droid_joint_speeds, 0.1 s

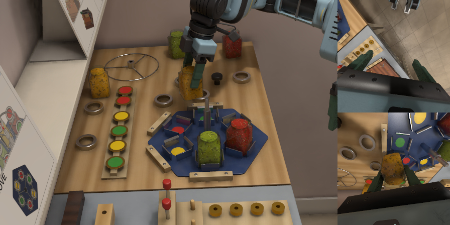R joints -43 73 88 120 83 -93 36, 349 -559 122, 25 -11 -96, 40 92 0, 55. L joints 143 7 -85 88 -66 99 -96, 431 -32 252, 0 0 -100, 0 100 0, 110. Torso joints 389. Base. Camera 1119 285 805, -52 -64 -57, -74 66 -6

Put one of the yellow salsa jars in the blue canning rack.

[0.02, 0.61, -0.24, -0.15, 0.00, 0.27, 0.23, 0.58, 0.00, 0.00, 0.00, 0.00, 0.00, 0.00, 0.00, 0.00, 0.000, 0.000, 0.000, 0.00]
